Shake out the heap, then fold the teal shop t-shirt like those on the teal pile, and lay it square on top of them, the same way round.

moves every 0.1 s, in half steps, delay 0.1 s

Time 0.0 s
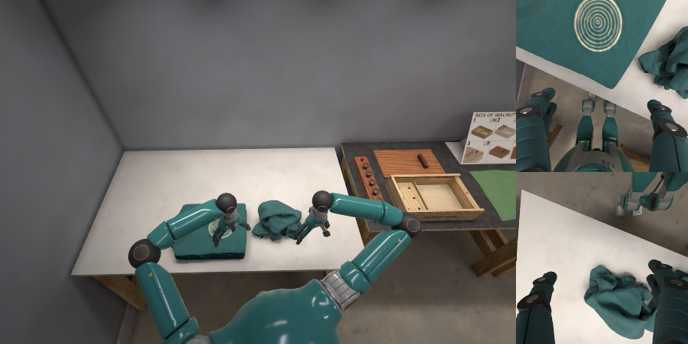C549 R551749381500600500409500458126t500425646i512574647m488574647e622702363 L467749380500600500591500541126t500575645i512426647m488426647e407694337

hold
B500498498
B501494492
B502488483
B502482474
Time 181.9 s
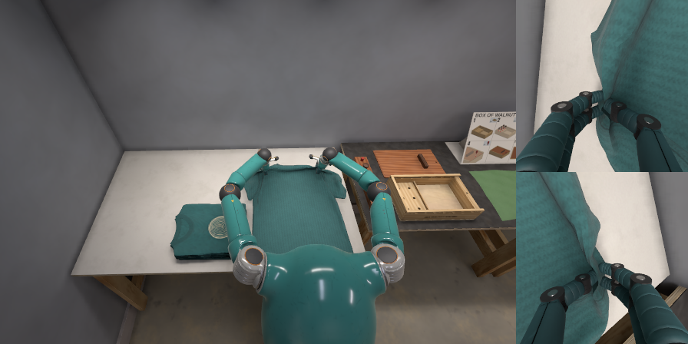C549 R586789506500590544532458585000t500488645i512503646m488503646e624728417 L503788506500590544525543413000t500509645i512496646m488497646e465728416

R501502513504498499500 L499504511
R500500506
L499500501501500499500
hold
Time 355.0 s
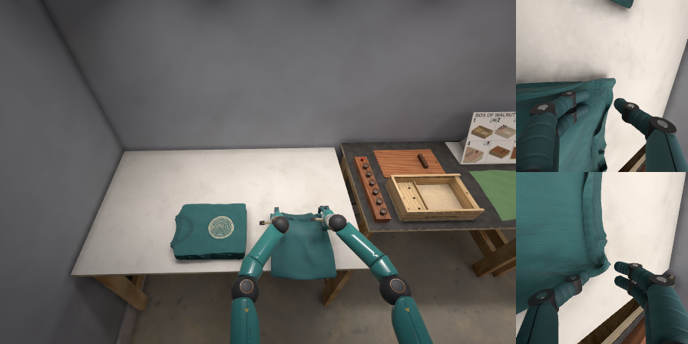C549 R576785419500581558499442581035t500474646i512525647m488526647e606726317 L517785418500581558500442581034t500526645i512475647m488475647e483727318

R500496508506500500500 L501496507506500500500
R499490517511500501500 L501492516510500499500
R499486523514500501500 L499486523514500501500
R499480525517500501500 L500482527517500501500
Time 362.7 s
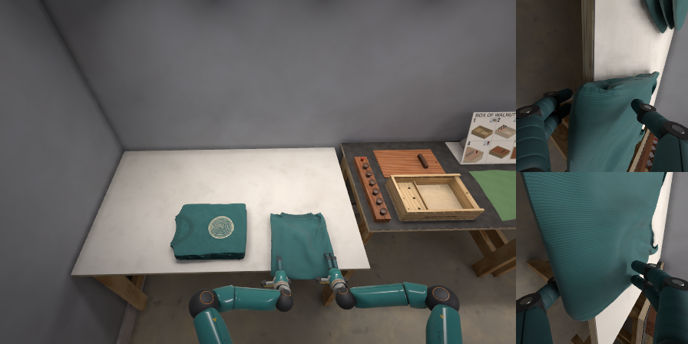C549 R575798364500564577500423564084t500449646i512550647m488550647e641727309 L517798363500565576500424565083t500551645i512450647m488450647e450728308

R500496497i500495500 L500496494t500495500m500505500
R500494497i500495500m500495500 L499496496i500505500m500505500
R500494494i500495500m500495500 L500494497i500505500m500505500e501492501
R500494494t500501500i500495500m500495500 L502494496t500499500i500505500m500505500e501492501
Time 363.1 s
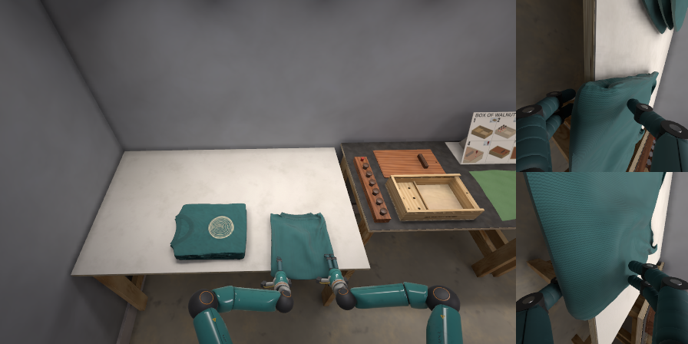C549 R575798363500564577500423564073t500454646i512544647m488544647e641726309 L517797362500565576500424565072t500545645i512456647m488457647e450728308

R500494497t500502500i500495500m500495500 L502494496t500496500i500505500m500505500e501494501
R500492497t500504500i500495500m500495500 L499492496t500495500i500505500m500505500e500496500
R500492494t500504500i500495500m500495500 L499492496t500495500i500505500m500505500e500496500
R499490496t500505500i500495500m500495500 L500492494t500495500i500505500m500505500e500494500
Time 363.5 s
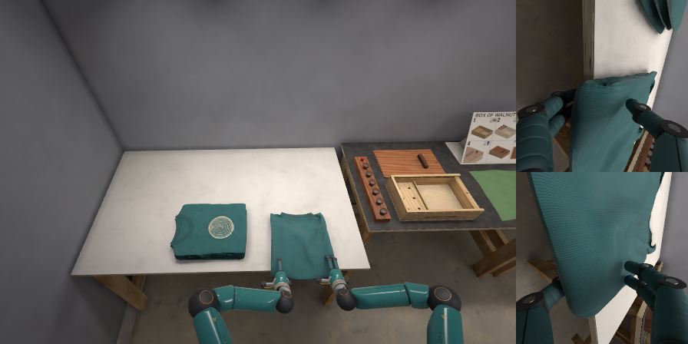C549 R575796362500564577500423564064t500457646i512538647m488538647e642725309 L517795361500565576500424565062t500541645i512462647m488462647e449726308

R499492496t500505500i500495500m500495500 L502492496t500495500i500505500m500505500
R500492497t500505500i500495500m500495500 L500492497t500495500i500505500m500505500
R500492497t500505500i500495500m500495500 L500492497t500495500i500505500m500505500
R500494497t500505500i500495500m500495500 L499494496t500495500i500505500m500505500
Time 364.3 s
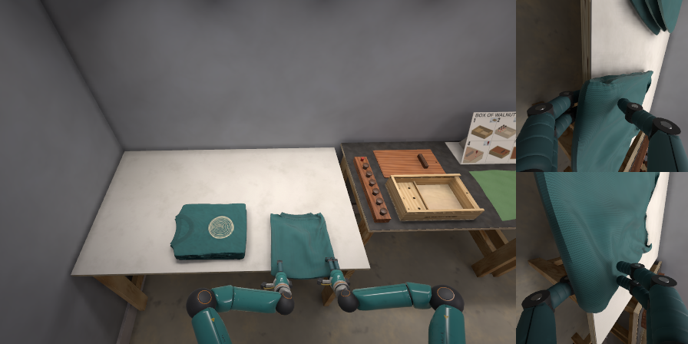C549 R575793361500564577500423564042t500468646i512527647m488527647e642724308 L518792359500565576500424565039t500530646i512473647m488473647e449725308

R500500497t500506500i500494500m500494500 L499502496t500495500i500506500m500505500
R502504496t500506500i500494500m500494500 L499504496t500495500i500506500m500505500
R502506496t500506500i500494500m500494500 L500506497t500495500i500506500m500505500
R500506497t500506500i500494500m500494500 L500506497t500495500i500506500m500505500
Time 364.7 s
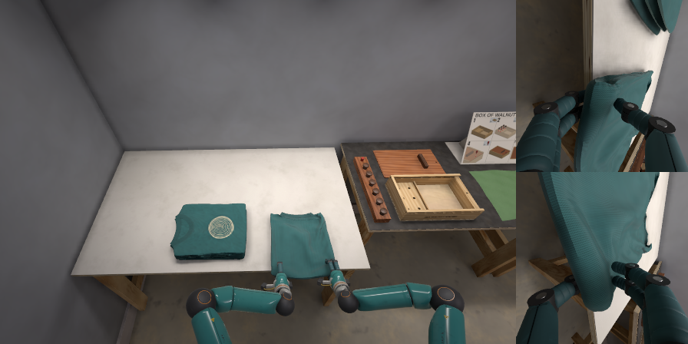C549 R575793360500564577500423564028t500475646i512520647m488520647e643724308 L518793358500565576500424565027t500524646i512480647m488479647e449725308

R499506499t500506500i500494500m500494500 L499504499t500495500i500506500m500505500
R500506497t500506500i500494500m500494500 L500504497t500495500i500506500m500505500
Rt500506500i500494500m500494500 L500504497t500495500i500506500m500506500
R500504497t500506500i500494500m500494500 L500506497t500495500i500506500m500506500
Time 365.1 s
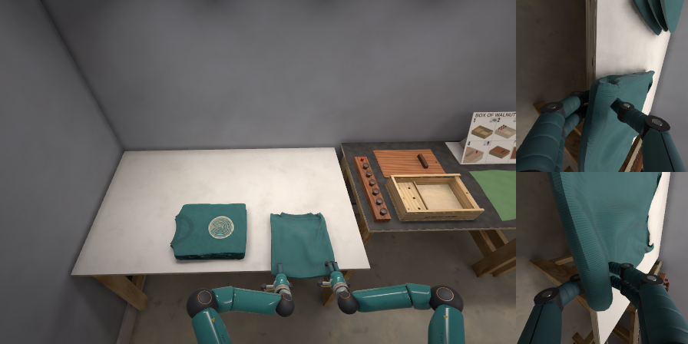C549 R575795359500564577500423564015t500482646i512513647m488514647e642725308 L518794358500565576500424565016t500518646i512486647m488484647e449726308

R500506497t500506499i500494499m500493499 L500506497t500494500i500507500m500506500
R500506497t500506499i500493499m500493499 L500506497t500494499i500507499m500506499
Rt500506499i500493499m500492499 Lt500493499i500508499m500506499
Rt500501500i500493499m500492499 Lt500498499i500508498m500506499
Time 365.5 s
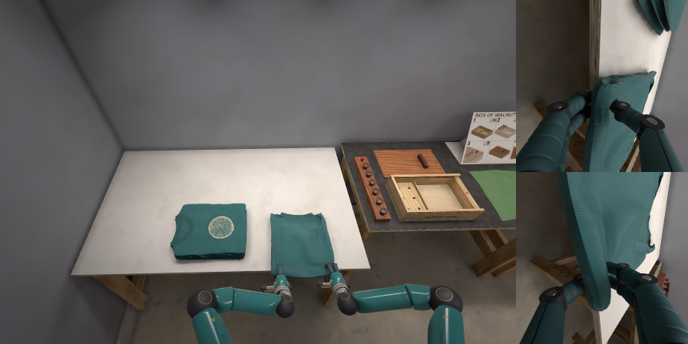C549 R575795359500564577500423564008t500486646i512509648m488511648e642726308 L518795357500565576500424565008t500515646i512491648m488490647e449727308

Rt500503499i500496498m500495498 Li500508499m500506500
Rt500516493i500487494m500486493 Li500503498m500507499
Rt500529485i500478489m500477488 Lm500507499
Rt500535478i500472484m500471483 Lt500491496i500508496m500506497
Rt500533479 Lt500478490i500518492m500514492
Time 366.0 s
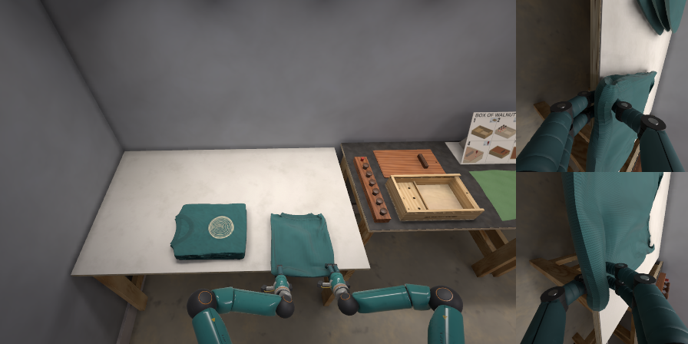C549 R575795359500564577500423564004t500488646i512508648m488508648e642726308 L518795357500565576500424565007t500517647i512493648m488494648e449727308

R500504497 Lt500468482i500527486m500523486
Lt500465479i500529484m500525485
hold
hold
hold
hold
Li500528483
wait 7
R500496500497500500500 L500492500
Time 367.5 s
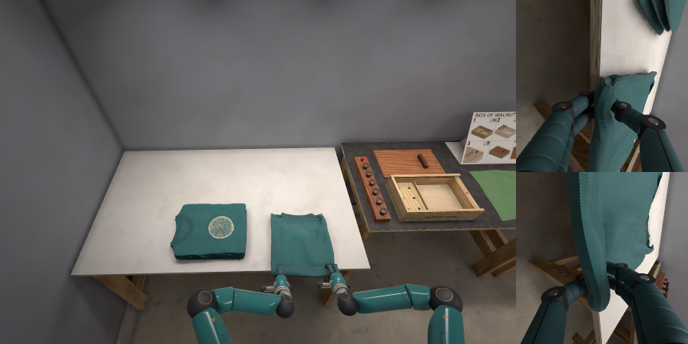C549 R575795359500564577500423564003t500488645i512508647m488508648e642726308 L518795357500565576500424565003t500516646i512495647m488496646e449727308

R501484501 L500482503
R501472504494500500500 L498470507497500500500
R501462507494500500500m500472484 L500462508494500500500
R500454508494500500500 L501456510e499462499
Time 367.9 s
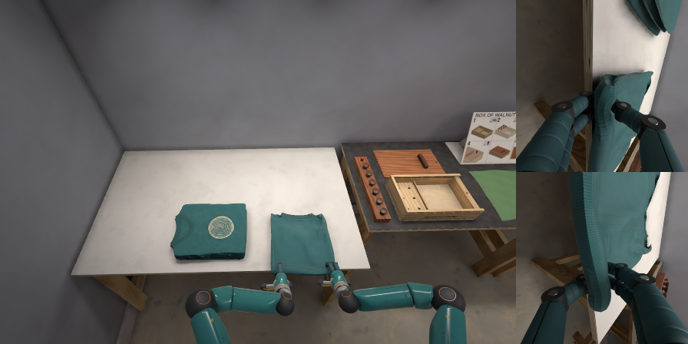C549 R575790360500566575500425566003t500488645i512508647m488508648e643721308 L517789359500566575500425566003t500516646i512495647m488496646e448723308

R500450508494500500500 L499454511496500501500
R500450508496500501500 L498452513494500500500
R501450510496500501500e505458493 L501452513494500500500
R499450511494500500500 L501452513494500500500
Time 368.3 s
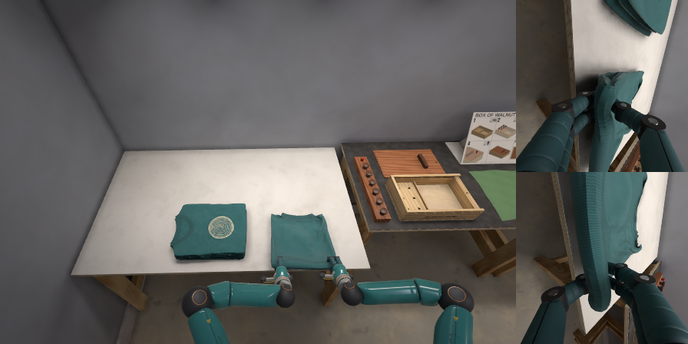C549 R575780362500569573500427569003t500488645i512508647m488508648e644713307 L517779361500569572500428569003t500516646i512495647m488496646e447715307

R499450511494500500500 L499452514494500500500
R499452511493500501500 L499454514494500500500
R501452513492500500500 L501454513493500501500e504466496
R499452514492500500500 L501454516492500500500e503462494
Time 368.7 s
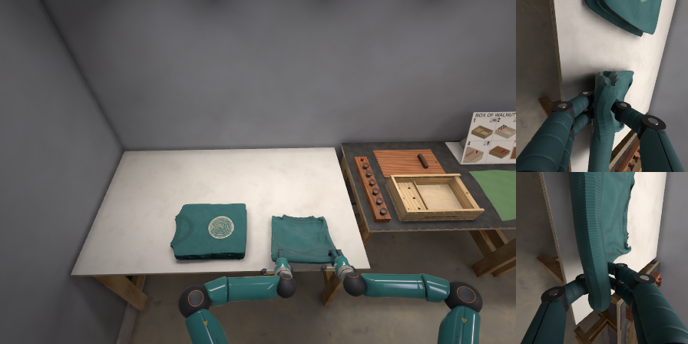C549 R575769364500573569500431573003t500488645i512508647m488508647e645706305 L517769364500572569500431572003t500516646i512495647m488496646e447708306

R501450516493500501500 L499452517492500500500e504472496
R501454516492500500500 L499454517492500500500e502478496
R499452517492500500500 L499452517492500500500e504474496
R498452518492500500500 L499454517492500500500
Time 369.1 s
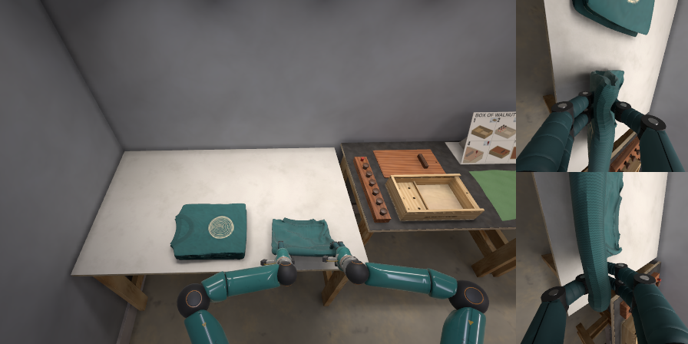C549 R575759368500577564500436577003t500488645i512508647m488508647e644700304 L517759368500577564500436577003t500516646i512495647m488496646e448702305

R499456517492500500500 L501454516493500501500
R499452517493500501500 L502452517493500501500
R501452516493500501500 L501452516492500500500
R501452516492498500500 L499452514492500500500
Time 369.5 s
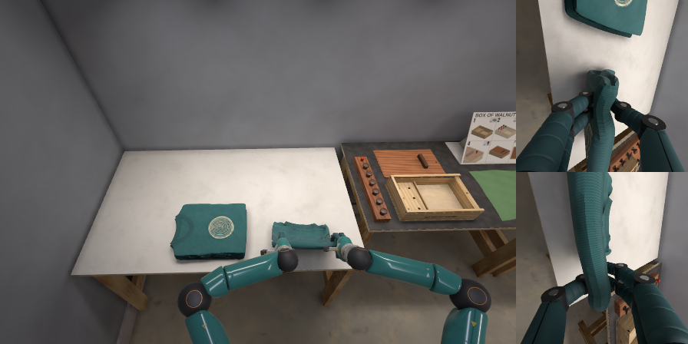C549 R575749371500580559500441580002t500488645i512508647m488508647e642696304 L517749371500581559500441581003t500516646i512495647m488496646e450698305

R499452514492498500500 L499452514492500500500
R499450514489500499500 L499454514490500501500
R501452513489500499500 L501452513490500501500
R499452511489500499500 L501452513487500501500
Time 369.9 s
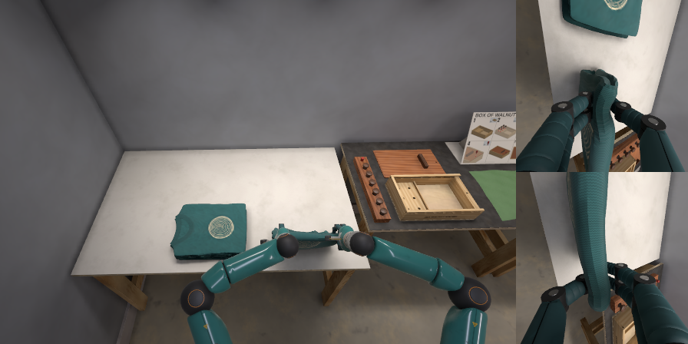C549 R575739374500585553499447585002t500488645i512508647m488508647e639692304 L517739374500585553500447585003t500516646i512495648m488496646e453694305

R499452511489500499500 L501450513487500501500e527474503
R499450511489500499500 L501452513487500501500
R499450511487500501500 L499450511489500499500
R500452508487500501500 L500452508489500499500
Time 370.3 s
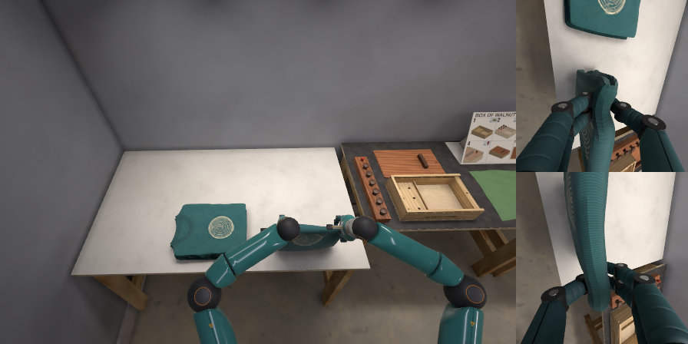C549 R575729377500589545500455589002t500488645i512508647m488508647e633688305 L517729376500590545500455590003t500515646i512495648m488496646e459690306

R501450507489500499500 L498450507487500501500
R501450504487500498500 L501450504487500501500
R501450501487500498500 L501450501489500499500
R499450499489500499500 L500450497489500499500
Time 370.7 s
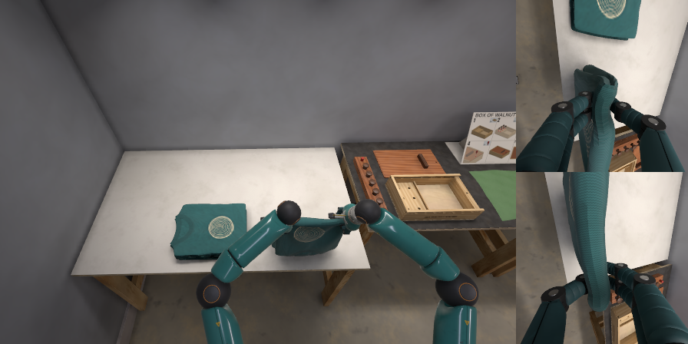C549 R575718378500593536499464593002t500488645i512508647m488508647e625684306 L517718377500593536500464593003t500515646i512495648m488495646e466685307

R499452496489500499500 L499452496487500501500
R500458494490500501500 L500458494489500499500
R500464494492500500500 L500466494492500500500
R500472494494500500500 L502472496493500501500
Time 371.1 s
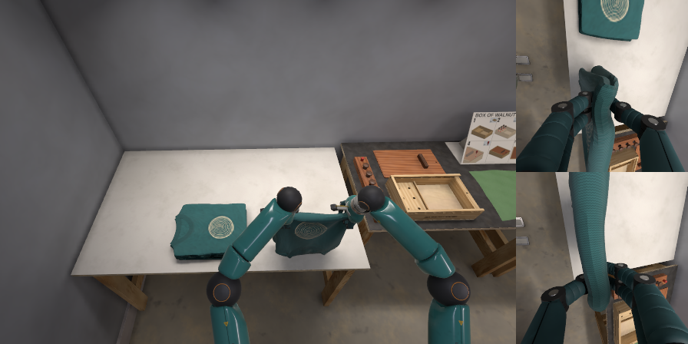C549 R575709376500596528500472596002t500488645i512508647m488508647e618680305 L517709376500596528500472596003t500515645i512495648m488495646e473682307

R499480496494500500500 L500480497
L500490497
L499498499500500500500
R500500500 L499500501
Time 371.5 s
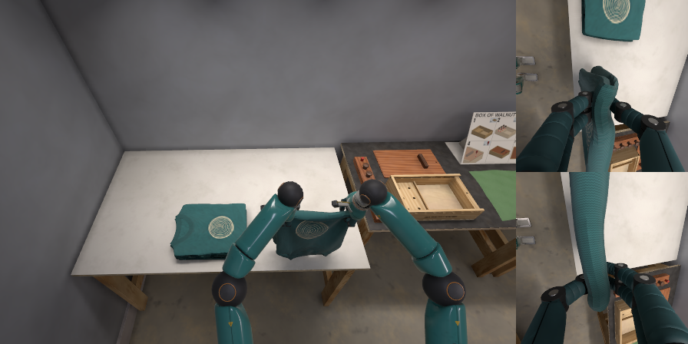C549 R575706376500597526500474597002t500488645i512507647m488508647e615679305 L517706375500597526500474597003t500515645i512495648m488495646e475680306

hold
hold
hold
hold
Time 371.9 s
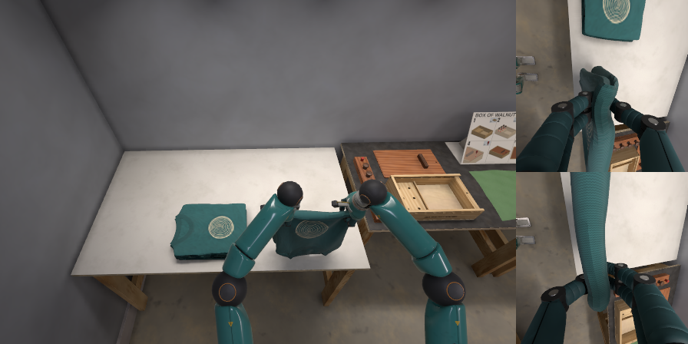C549 R575706376500597526500474597002t500488645i512507647m488508647e615679305 L517706376500597526500474597003t500515645i512495648m488495646e475680306

hold
hold
hold
hold
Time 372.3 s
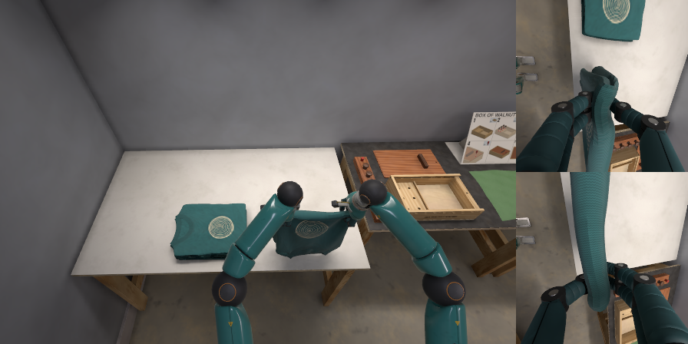C549 R575706376500597526500474597002t500488645i512507647m488508647e615679305 L517707376500597526500474597003t500515645i512495648m488495646e475680306

hold
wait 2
R492500494500502500500 L490500498499502499500
R481500485500506500500 L480500496499506499500
R470498476499508501500 L471498494500510500500
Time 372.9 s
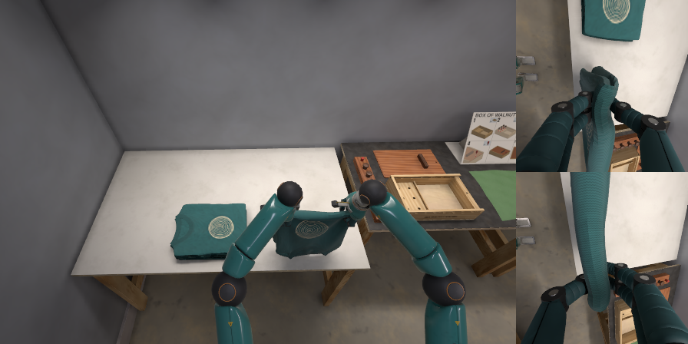C549 R574707375500597526501474597002t500488645i512508647m488508647e615679305 L516707376501597526501474597003t500515645i512495648m488495646e473681306

R462500470499510501500 L465498494500512500500
R458500465499512501500 L461498492499512499500
R457500464499514501500e486486494 L458500492499512499500
R455500462499514501500e483482491 L458500489500514500500
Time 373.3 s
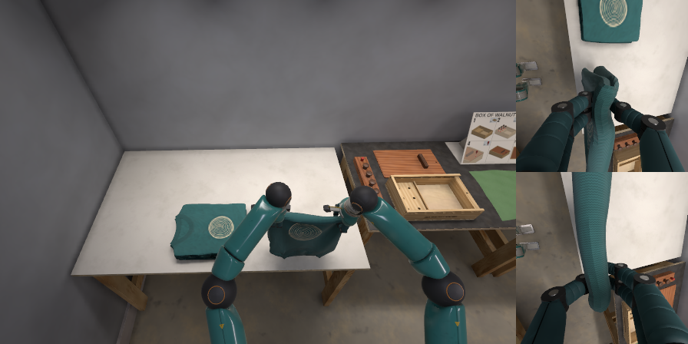C549 R566706369502597526509474596002t500488645i512507647m488508647e613677304 L508706374503597525509475596003t500515645i512495648m488495646e465682304

R455500462499514501500e481486493 L458500489500514500500
R457500461499514501500e480492496 L460498488499514499500
R457498461499514501500 L461498490497514500500
R457500458499514501500 L462500488497514500500
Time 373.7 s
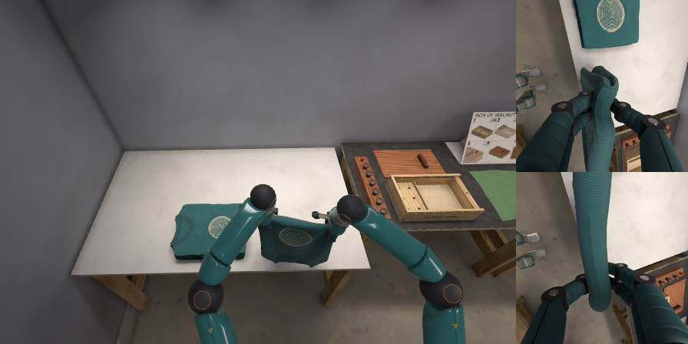C549 R556706361504597525519475595002t500488645i512507647m488508647e609675303 L499706372506597524518475595003t500515645i512495648m488495646e457683302

R457498458499514501500 L464498487500514500500
R458500460499514501500 L464500487500514500500
R458500460499512501500 L465500485499514499500
R458500457499512501500 L465500485499514499500
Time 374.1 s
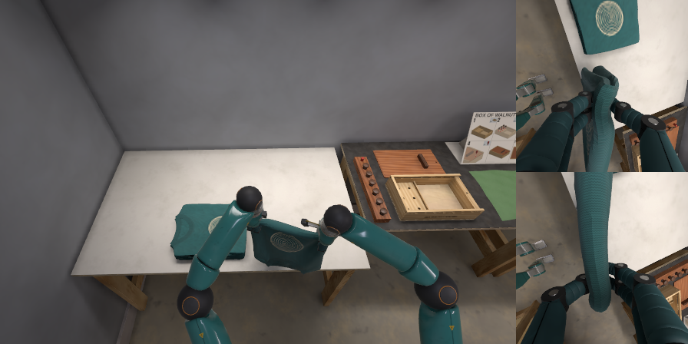C549 R547706352506597524529475592002t500488645i512507647m488508647e604673302 L492706369509597523528476593003t500515645i512495648m488495646e451684299

R458500457499514501500 L468498486500514500500
R460500458499514501500 L470498484499514501500e477500483
R460500458499514501500 L471500483497514500500e477496480
R461500457499514501500 L471500483499514499500e475500482
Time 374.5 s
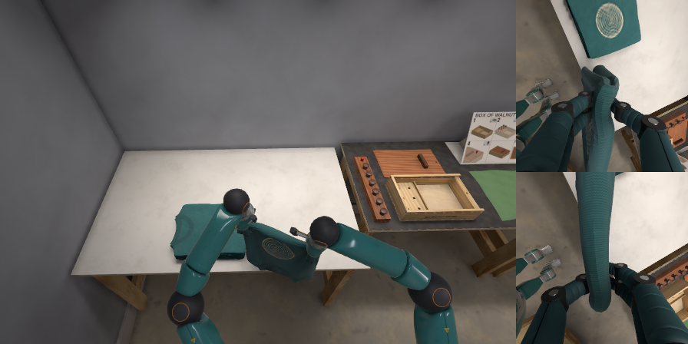C549 R538706343507597523539476589002t500488645i512507647m488508647e598670300 L485706366511597521538476590003t500515645i512495648m488495646e445685296

R461500457499514501500 L471500483500514500500e475506485
R461500457500514503500 L473498482500514500500
R461500454500514503500 L475498482499514499500
R463500456499514501500 L474500480497514500500
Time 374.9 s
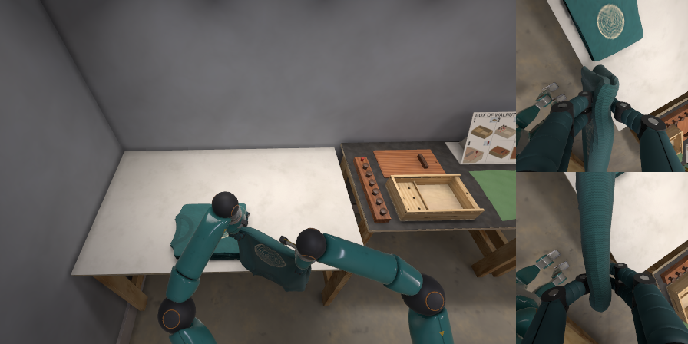C549 R530706334509597523548476584002t500488645i512507647m488508647e592668298 L479706362514597519546476585003t500515645i512495648m488495646e440686292

R461498454499514501500 L476500479499516501500
R463500456499514501500 L478500479500514500500
R464500454499514501500 L478498479499514499500
R464500454499514501500 L480498478499514499500
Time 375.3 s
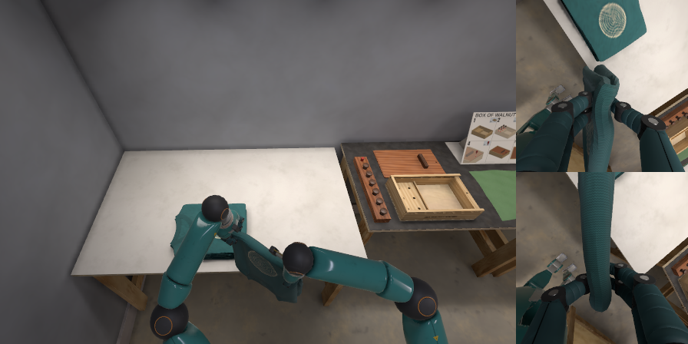C549 R521706324510597521557477579002t500488645i512507647m488508647e585667294 L474706357516597517555477580003t500515645i512495648m488495646e436687289

R464500454501514501500 L480500478500514500500
R464500454501514501500 L481500476499514501500
R464500454499514501500 L484498477497516500500
R466500453499514501500 L484498477499516499500
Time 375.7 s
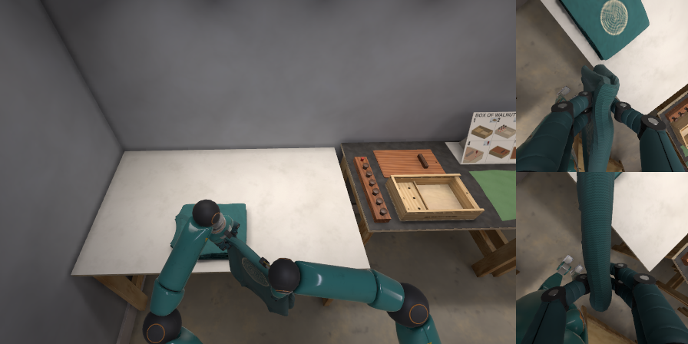C549 R513706314511597520565477572002t500489645i512507647m488508647e577666290 L470706352518597514564478574003t500515645i512495648m488495646e432688286

R466500453499514501500 L483500475500514500500
R464498451500514503500 L484500474499514501500
R467500452501516501500 L487498474497516500500
R467500452500516500500 L489498473499516499500
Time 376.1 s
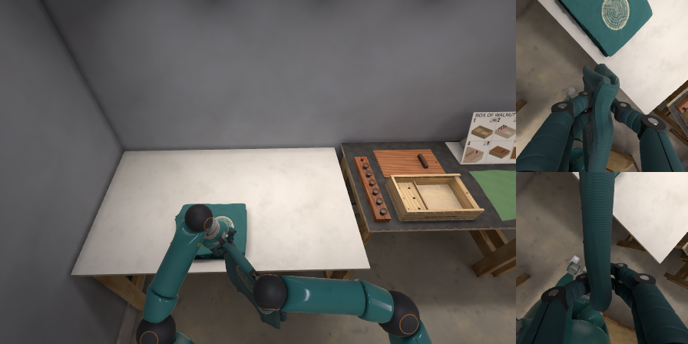C549 R506706304512597519573478565002t500489645i512508647m488508647e570665285 L467706347519598511571478567003t500515645i512495648m488495646e429689282

R467500452499514501500 L491500473500516500500
R467500452500514503500 L490500471499514501500
R468500453500516503500 L493498471497516500500
R469500450500516500500 L493498468499516499500
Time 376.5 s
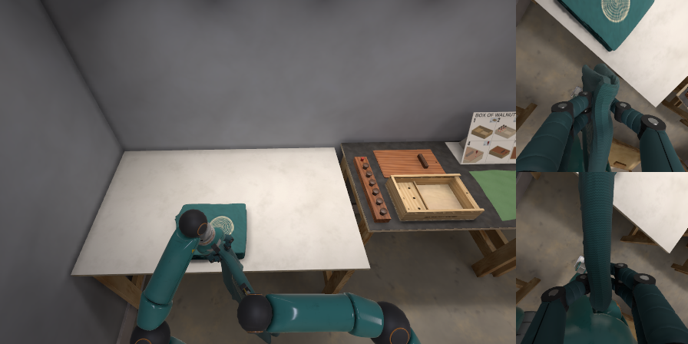C549 R499706294514598518580479556002t500489645i512508647m488508647e562665279 L465706341520598508578479559003t500515645i512495648m488495646e426690279

R469500450500514500500 L493500468500516500500
R471500456501514501500 L496500471499514501500
R478500463500512503500 L497500476499512501500
R486500472499508501500 L498498483499508499500
